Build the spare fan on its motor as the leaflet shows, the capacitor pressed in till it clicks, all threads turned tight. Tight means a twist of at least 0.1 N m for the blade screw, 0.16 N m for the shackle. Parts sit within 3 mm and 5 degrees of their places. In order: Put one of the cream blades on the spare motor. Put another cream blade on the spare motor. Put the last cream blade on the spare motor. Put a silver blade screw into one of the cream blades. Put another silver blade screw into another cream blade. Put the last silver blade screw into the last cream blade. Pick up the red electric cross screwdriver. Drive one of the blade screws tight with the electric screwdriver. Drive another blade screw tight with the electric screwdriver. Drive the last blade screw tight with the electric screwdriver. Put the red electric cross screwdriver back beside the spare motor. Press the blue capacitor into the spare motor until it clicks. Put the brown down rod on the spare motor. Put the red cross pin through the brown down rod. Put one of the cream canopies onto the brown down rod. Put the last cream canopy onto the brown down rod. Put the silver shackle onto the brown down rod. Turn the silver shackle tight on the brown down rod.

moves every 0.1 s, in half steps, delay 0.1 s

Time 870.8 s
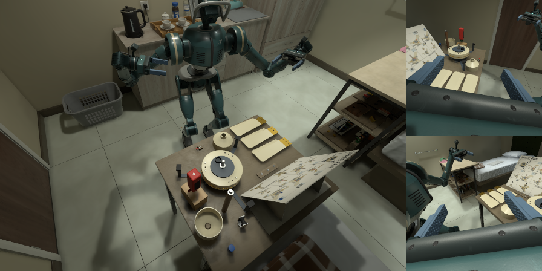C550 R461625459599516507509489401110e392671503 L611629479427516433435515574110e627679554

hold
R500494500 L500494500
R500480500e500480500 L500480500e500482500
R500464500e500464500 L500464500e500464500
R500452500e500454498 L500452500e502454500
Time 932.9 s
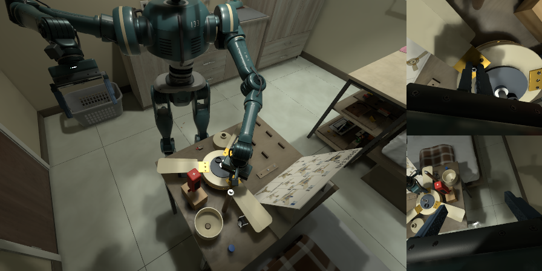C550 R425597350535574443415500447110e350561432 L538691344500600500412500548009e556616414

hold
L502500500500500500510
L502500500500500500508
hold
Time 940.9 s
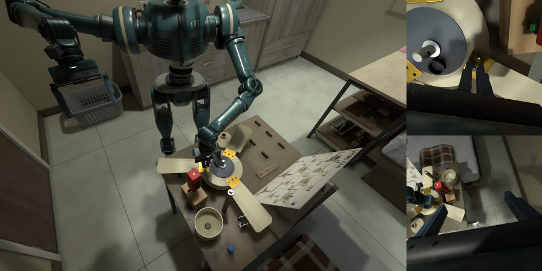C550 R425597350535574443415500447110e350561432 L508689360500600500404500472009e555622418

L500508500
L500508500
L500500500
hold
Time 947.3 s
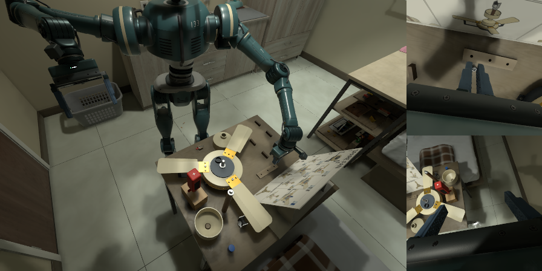C550 R425597350535574443415500447110e350561432 L595696374501600500414500448009e593617445

L440412507
L434416506
L422436507
L412458506
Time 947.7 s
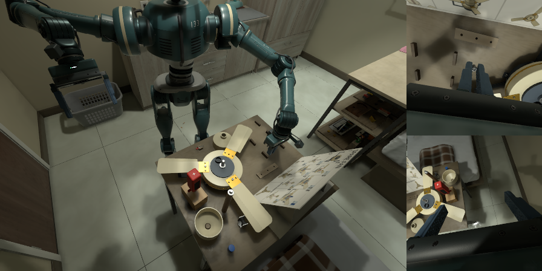C550 R425597350535574443415500447110e350561432 L581678375501600500415500448009e597611448

L398480507
L393496506
L394512508
L398524509
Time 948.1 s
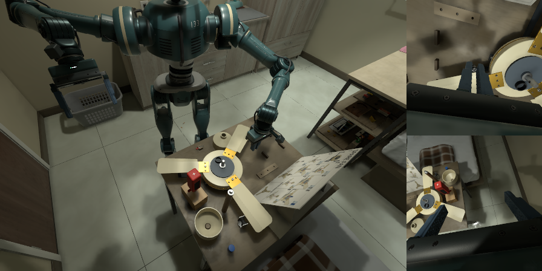C550 R425597350535574443415500447110e350561432 L558676377500600500415500448009e593614443

L408536507
L416542506
L436538504
L456528504
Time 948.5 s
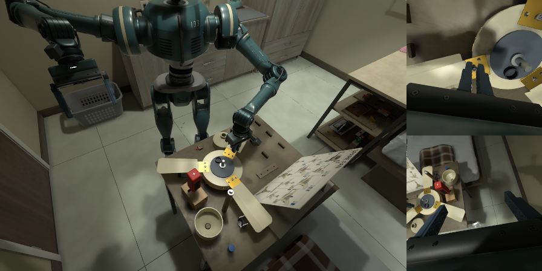C550 R425597350535574443415500447110e350561432 L541683378500600500414500448009e587619439

L478514502
L492504501
hold
hold
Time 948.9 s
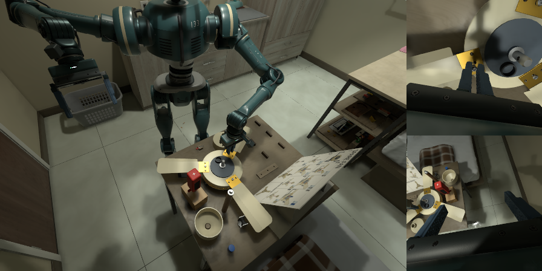C550 R425597350535574443415500447110e350561432 L537686378500600500415500448009e584622437

hold
L502502498
L502504498
L500506498
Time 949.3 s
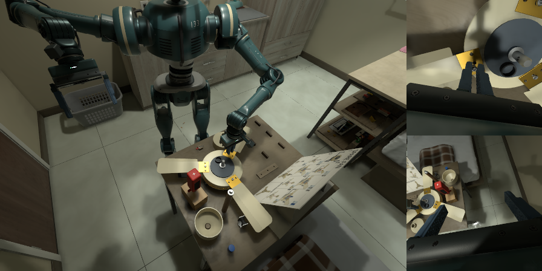C550 R425597350535574443415500447110e350561432 L537686378500600500415500448009e583622437

L500508498
L500510498
L500510500
L500508500
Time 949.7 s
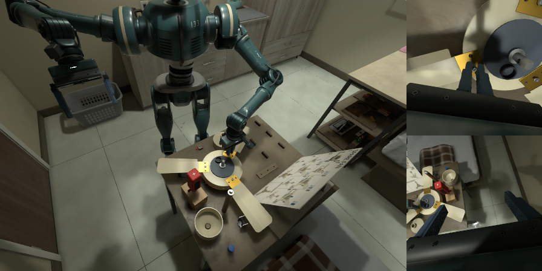C550 R425597350535574443415500447110e350561432 L537688378500600500414500448009e583622437

L500506500
L500508500
L500508500
L500508500
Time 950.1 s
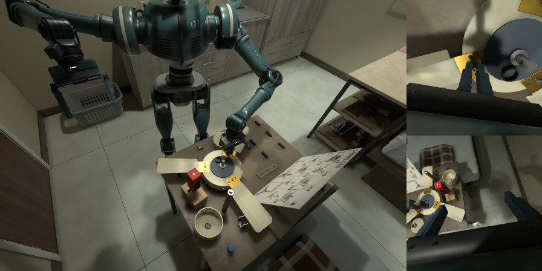C550 R425597350535574443415500447110e350561432 L537690378500600500414500448010e583623437

L500506498
L500500500
hold
hold
